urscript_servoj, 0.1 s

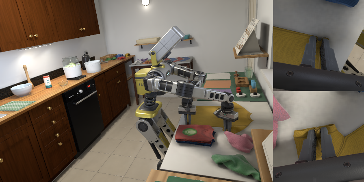R joints 94 38 -115 83 -85 67 -14, 506 -221 814, 1 0 -100, -85 53 -1, 10. L joints 75 -16 -98 88 76 -85 14, 259 -161 814, -1 0 -100, -100 2 1, 11. Torso joints 370. Base. Camera 479 -1436 1501, -39 87 -31, 92 36 -14
servoj([1.6324, 0.6589, -2.0104, 1.4486, -1.4756, 1.1722, -0.2501]) # right
rq_move(231) # right
servoj([1.3111, -0.2815, -1.7122, 1.5328, 1.3337, -1.4916, 0.2527]) # left
rq_move(230) # left
set_torso([0.370])
set_base([0.000, 0.000, 0.0000])

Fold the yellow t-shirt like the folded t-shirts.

servoj([1.6262, 0.6562, -2.0122, 1.4480, -1.4705, 1.1738, -0.2510]) # right
rq_move(238) # right
servoj([1.3105, -0.2810, -1.7180, 1.5256, 1.3246, -1.4866, 0.2487]) # left
rq_move(237) # left
set_base([0.000, 0.000, 0.0003])
